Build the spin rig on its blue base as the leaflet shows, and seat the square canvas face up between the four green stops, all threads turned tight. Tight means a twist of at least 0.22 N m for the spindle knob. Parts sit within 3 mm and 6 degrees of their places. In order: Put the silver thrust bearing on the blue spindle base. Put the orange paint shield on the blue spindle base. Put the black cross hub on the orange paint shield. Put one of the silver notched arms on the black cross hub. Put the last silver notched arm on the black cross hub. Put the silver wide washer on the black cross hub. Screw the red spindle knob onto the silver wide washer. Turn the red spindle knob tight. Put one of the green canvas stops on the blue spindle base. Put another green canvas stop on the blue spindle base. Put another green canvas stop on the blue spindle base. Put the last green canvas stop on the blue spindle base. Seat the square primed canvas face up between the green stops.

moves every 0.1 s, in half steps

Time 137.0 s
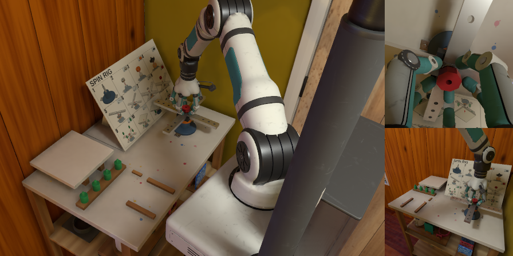C540 R509713536500600499414500448043t500471646i527491647m517524646r483524647l473491646e531584462

R501498498502392501500
R501498498502392501500
R501496498500392500500
R501498498500392500500
R501498498500416500500
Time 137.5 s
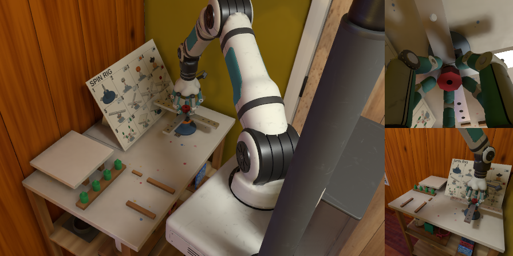C540 R509713536500600500495500400043t500471646i527491647m517524646r483524647l473491646e531584461

R501498496500458500500
hold
hold
hold
Rt500503500i497501500m499498500r502497500l503501500
Rt500506500i495502500m497495500r503496500l506502500
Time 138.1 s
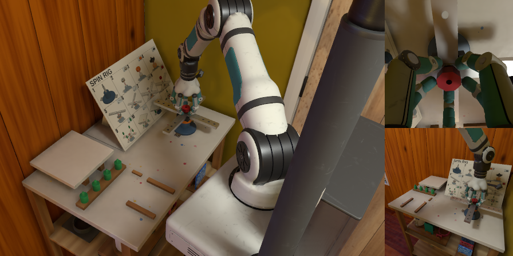C540 R509713536500600500505500400042t500471646i527491647m517523646r483523647l473491646e531583461

Rt500509500m495493500r503495500l504501500
Rt500504500i495502500m498497500r503495500l505502500
Rt500499500i495502500m500501500r503495500l505502500
Ri499500500r501499500
Rt500511495i487504493m491488494r508489493l512504494
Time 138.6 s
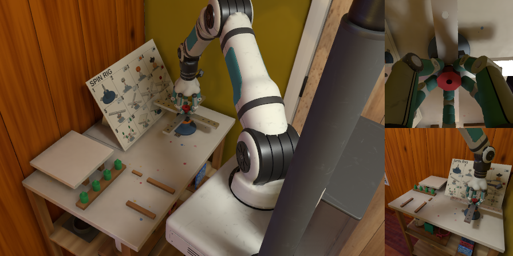C540 R509713536500600500505500400033t500475647i523493648m515521647r486519648l478493648e531583461

Rt500520490i475508484m484478485r515479484l523508484
Rt500520490i474508483m484478485r516478483l525508483
Rt500518491i476508485m486480486r514480485l522508485
R501496498500524500500m487480487
R501496498500566500500t500517491i476507486r513480486l521508487
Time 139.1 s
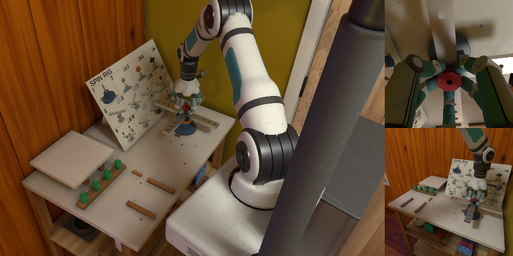C540 R509713536500600500499500400029t500478646i521494646m513519646r488518646l480493646e531584461

R501498498500596500500t500518491i475507485m486478486r514479485l522508486
R501498496502606501500t500519489i474508483m485477484r515478483l524508484
R501498496500608500500t500522487i470509479m483474480r517475479l528510480
R501498496500608500500t500523486i469510478m482473479r518474478l529510479
R501496496500608500500r518474479
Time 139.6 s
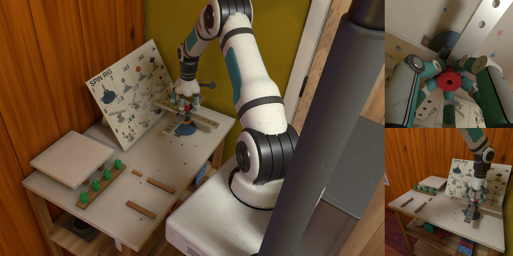C540 R509713536500600500413500450028t500478646i521494646m512519646r488517646l480493646e531584461

R501496496500608500500l529511479
R501496496500608500500
R501496496500608500500
R501496496500608500500
R499496496500608500500
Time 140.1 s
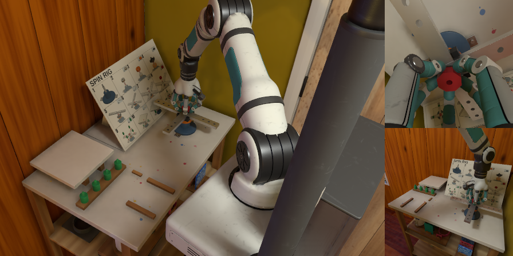C540 R509713536500600500407501536028t500478646i521494646m512519646r488517646l480493646e531584462

R499496496502608501500t500523486m483472479
R499496497502608501500
R499496497500608500500
R499496497500608500500
R499496497500608500500
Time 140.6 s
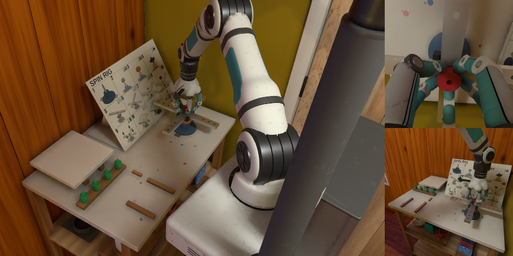C540 R510713536500600500489500599028t500478646i521494646m513519646r488517646l480493646e531584462

R499496497502608501500
R499496497502608501500
R499496497500608500500
R498496499500610500500
R498496499500608500500t500524486m483471478r517473479l528512480
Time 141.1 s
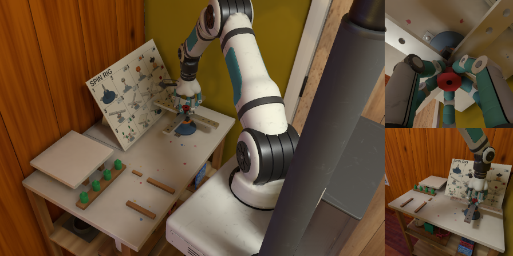C540 R509713536500600499571500571028t500478646i521494646m512519646r488517646l480493646e531584462

R498496499502608501500
R500496500502608501500
R500496500500608500500
R500496500500608500500
R500496500500608500500
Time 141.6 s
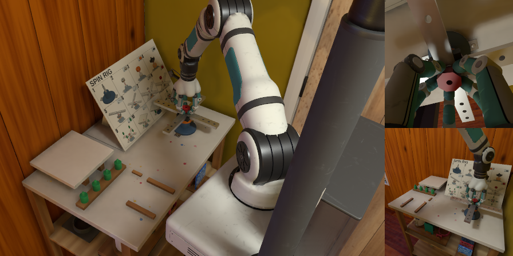C540 R509713536500600500595500470028t500478646i521494646m513519646r488517646l480494646e531584462

R501496498500608500500
R501496498500608500500
R501496498500598500500
R501496498500560500500
R501496498500522500500m484471478r516473479l527511480
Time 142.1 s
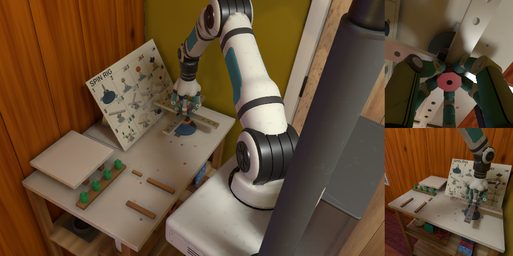C540 R509713536500600500548500413028t500478646i521494646m513519646r488517646l480494646e531584462

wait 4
R503496499
hold
hold
Rt500517491i477507487m488478486r512480487l520509488
Rt500505498i493502497m496493497r504494497l506503497
Rt500499500i501500500m500500501r500501500l499500500
R503496499m500501500
Rt500500499m500500499r500500499l500500499
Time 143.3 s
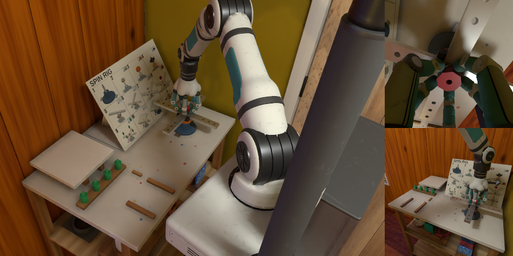C540 R509713536500600500548500412033t500476647i523493647m513521647r486519647l477493647e531584461

Rt500500499i500500499m501500499r500500499l500500499
Rt500497499i503499499m502502499r499502499l498499499
Rt500496499i504499499m503503499r498503499l497499499
Rt500496500i503499500
Rt500499500m501500500r499501500
Rt500500501i501499501m501500501r499501501l498499501
Rt500500501r499501501
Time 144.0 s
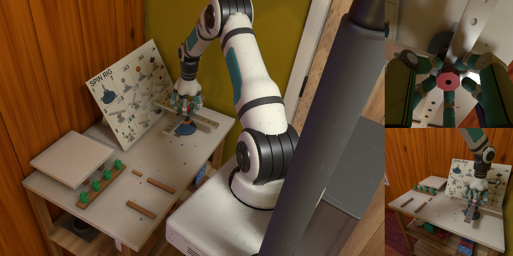C540 R509713536500600500548500412040t500472646i526492646m516523646r484522646l474492646e531584462

R501498498500490500500
R501498498500452500500t500499500i501500500
R501498498500414500500
R501498498502396501500l499500500
R501498498502392501500
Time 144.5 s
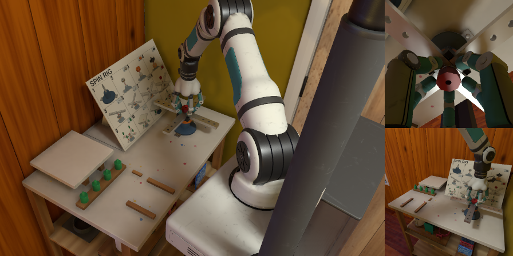C540 R509713536500600500586500448041t500471646i528491646m517523646r484523646l473491646e531584462

R501498496500392500500
R501498498500392500500
R501498498500392500500
R501496498500392500500
R501496498500392500500
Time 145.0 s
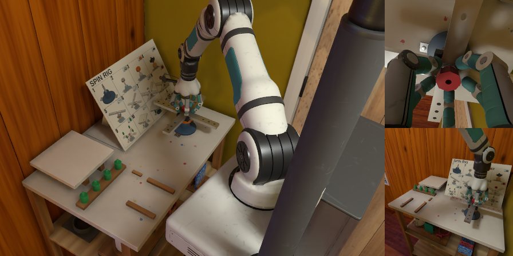C540 R509713536500600500590500544041t500471646i528491646m517523646r484523646l472491646e531584462

R501498498500392500500
R501498498500392500500
R501498498500392500500
R501498498500392500500
R501498498500392500500
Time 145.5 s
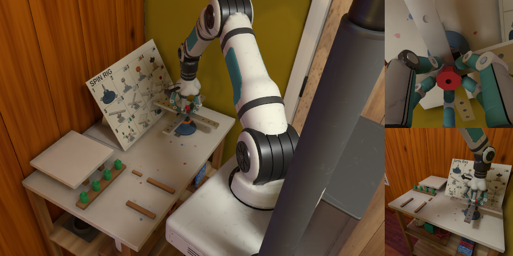C540 R509713536500600500512500599041t500471646i528491646m517523646r484523646l472491646e531584462

R501498498500392500500
R501498498500394500500
R501498496500394500500
R501498496500392500500
R501498498500392500500
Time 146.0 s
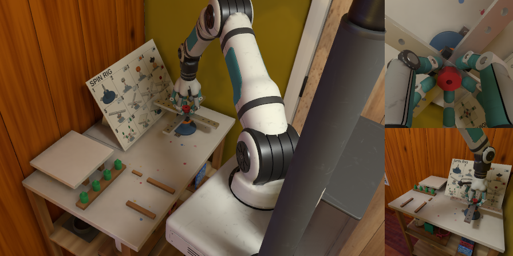C540 R509713536500600500424500565041t500471646i528491646m517523646r484523646l472491646e531584462

R501498498500392500500
R501498498500392500500
R501498498500392500500
R501498498500392500500
R499498497500392500500
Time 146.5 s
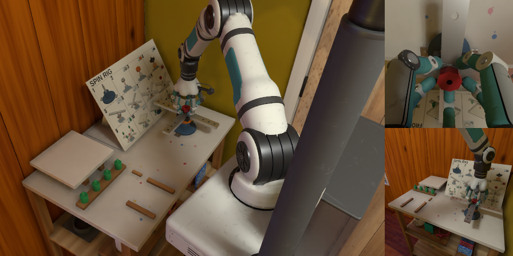C540 R509713536500600499404500472041t500471646i528491646m517523646r484523646l472491646e531584462

R499496497502392501500
R501496498502392501500
R503498497500392500500
R501498498500392500500
R501498498500394500500
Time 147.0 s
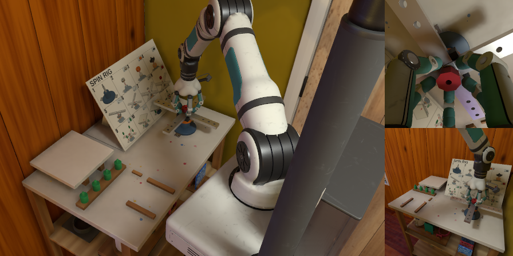C540 R509713536500600500462500407041t500471646i528491646m517523646r484523646l472491646e531584462

R501498498500424500500
R501498498500466500500
hold
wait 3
R501498496
R501500496
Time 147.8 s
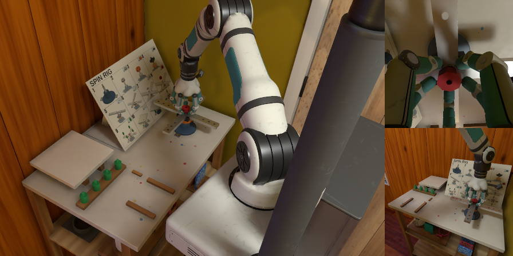C540 R509713536500600500505500400041t500471646i528491646m517523646r484523646l472491646e531584462

hold
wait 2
Rt500502500i498500500m499499500r501498500l502501500
Rt500505500i494501500m497496500r502496500l505502500
Rt500508500i491502500m495493500r503496500l508503500
Rt500504500i495502500m498496500r503496500l504501500
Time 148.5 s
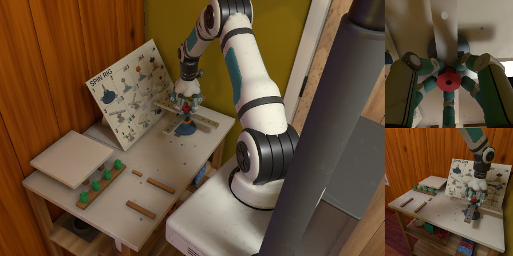C540 R509713536500600500505500400034t500476646i524492647m514520646r485520647l476492647e531584462

Rt500504500i500501500m498496500r503496500
Rt500506497i490503495m495493496r505492496l510503495
R501498498t500515492i477507487m487482488r513482487l522507487
Rt500519488i471509481m484478482r517477482l528509482
R501496498502514501500t500516492i476507486m487482487r514482487l523507487
R501496498502552501500t500516492i476507486m486482487r514482487l523506487
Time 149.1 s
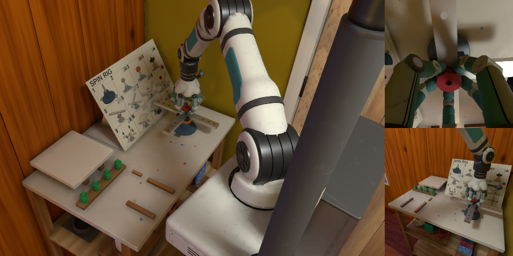C540 R509713536500600500504500400028t500478646i522493646m513517646r487518646l478494646e531584462

R501496498500588500500t500516491i475507485r514481486l524505486
R501496498500606500500t500517490i474508484m485481485r515480485l525506485
R501496498500608500500t500521488i470509480m482477482r518476481l529507481
R501496498500608500500t500523486i467510477m481475479r520474478l532508478
R501496498500608500500
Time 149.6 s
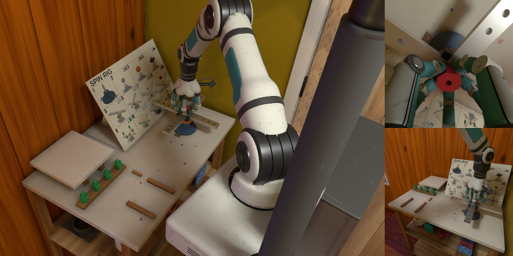C540 R509713536500600500422500437027t500479646i521493646m513517646r487518646l479494646e531584462

R501496498500608500500
R501496498500608500500l532507478
R501496498500608500500
R501496498500608500500
R501496498500608500500
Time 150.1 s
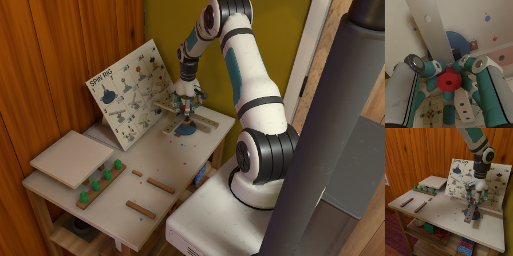C540 R509713536500600500405500531027t500478646i522493646m513517646r487517646l479494646e531584462

R501496498500608500500
R501496498502608501500
R501496498502608501500i467509477m480476479r519475478l532506479
R501496498500608500500
R501496498500608500500
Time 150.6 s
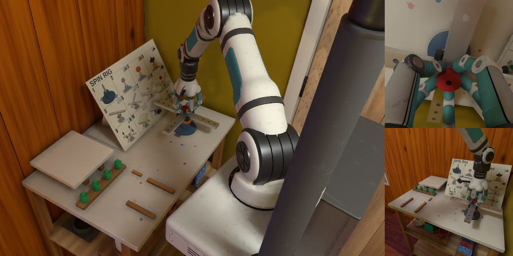C540 R509714536500600500473500596027t500478646i522493646m513517645r487517646l479494646e531584462

R501496498500608500500
R501496498502608501500
R501496498502608501500
R501496498500608500500
R501496498500608500500
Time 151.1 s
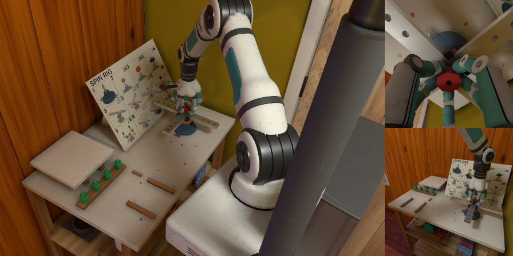C540 R509714536500600500566500575027t500478646i521493646m513517645r487517646l479494646e531584462

R501496498500608500500
R501496498502608501500
R501496498502608501500
R501496498500608500500
R501496498500608500500i467508477m479476479r520475478l532505479
